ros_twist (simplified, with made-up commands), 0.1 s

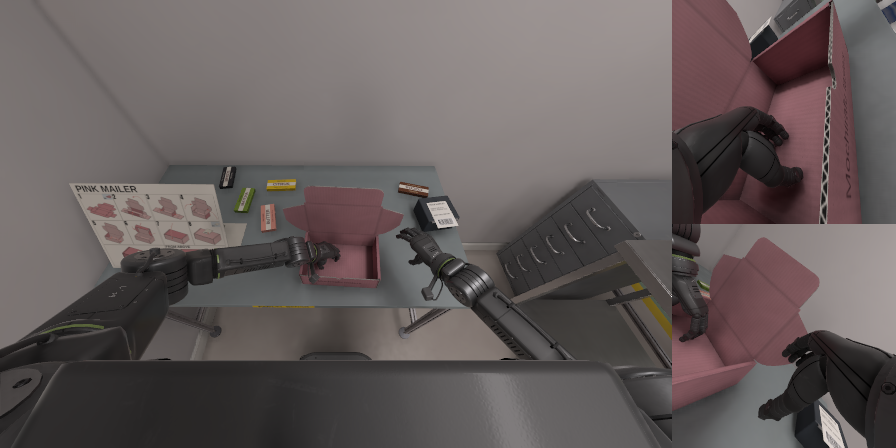R 429 -206 151, 43 21 -88, 80 38 47, 70, tips 12 -2 105, 18 80 105, 4 80 105, -10 81 103, -23 81 89. L 445 24 15, 0 0 -100, -59 81 0, 41, tips 12 -13 104, 18 -67 105, 4 -65 105, -11 -66 102, -23 -68 92. Base. Head 0 56. Camera 122 -2 736, 56 0 -83, 0 -100 0

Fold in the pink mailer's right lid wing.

right_twist: {linear: {x: 0.084, y: -0.057, z: -0.008}, angular: {x: 0.14, y: -0.30, z: -0.57}}
right_gripper: {position: 0.070}
right_thumb: {thumb_x: 0.000, thumb_y: 0.000, thumb_z: 0.000}
right_index: {index_x: 0.000, index_y: 0.000, index_z: 0.000}
right_middle: {middle_x: 0.000, middle_y: 0.000, middle_z: 0.000}
right_ring: {ring_x: 0.000, ring_y: 0.000, ring_z: 0.000}
right_little: {little_x: 0.000, little_y: 0.000, little_z: 0.000}
left_twist: {linear: {x: 0.000, y: 0.000, z: 0.000}, angular: {x: 0.00, y: 0.00, z: 0.00}}
left_gripper: {position: 0.041}
left_thumb: {thumb_x: 0.000, thumb_y: 0.000, thumb_z: 0.000}
left_index: {index_x: 0.000, index_y: 0.000, index_z: 0.000}
left_middle: {middle_x: 0.000, middle_y: 0.000, middle_z: 0.000}
left_ring: {ring_x: 0.000, ring_y: 0.000, ring_z: 0.000}
left_little: {little_x: 0.000, little_y: 0.000, little_z: 0.000}
cmd_vel: {linear: {x: 0.000, y: 0.000}, angular: {z: 0.00}}
head: {pan: 0.00, tilt: 0.00}
